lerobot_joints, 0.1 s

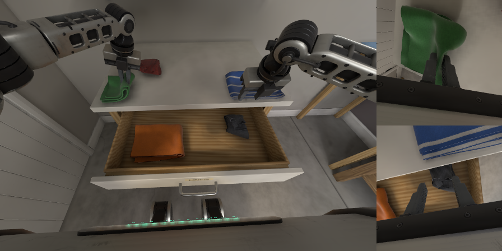R joints 69 56 -68 117 -114 90 57, 455 -233 867, 32 -2 -95, -1 -100 2, 48. L joints 89 21 -94 56 77 -94 39, 589 227 854, 3 30 -95, 8 -95 -30, 12. Torso joints 325. Base. Head -3 54. Camera 113 -4 1188, 58 -3 -81, -5 -100 0
{"right_j1.pos": 69.4, "right_j2.pos": 56.2, "right_j3.pos": -68.0, "right_j4.pos": 117.2, "right_j5.pos": -114.3, "right_j6.pos": 90.4, "right_j7.pos": 57.3, "right_grip.pos": 43, "left_j1.pos": 89.3, "left_j2.pos": 21.2, "left_j3.pos": -94.5, "left_j4.pos": 56.0, "left_j5.pos": 76.5, "left_j6.pos": -94.2, "left_j7.pos": 38.9, "left_grip.pos": 11, "t1.pos": 324.7, "forward.pos": 0.0, "left.pos": 0.0, "turn_left.pos": 0.0, "pan.pos": -2.9, "tilt.pos": 54.4}

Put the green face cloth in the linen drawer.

{"right_j1.pos": 70.8, "right_j2.pos": 53.4, "right_j3.pos": -68.2, "right_j4.pos": 112.9, "right_j5.pos": -114.3, "right_j6.pos": 91.9, "right_j7.pos": 55.5, "right_grip.pos": 43, "left_j1.pos": 90.8, "left_j2.pos": 23.6, "left_j3.pos": -92.6, "left_j4.pos": 57.4, "left_j5.pos": 77.9, "left_j6.pos": -95.2, "left_j7.pos": 37.0, "left_grip.pos": 2, "t1.pos": 324.7, "forward.pos": 0.1, "left.pos": 0.0, "turn_left.pos": 0.0, "pan.pos": -3.0, "tilt.pos": 54.4}
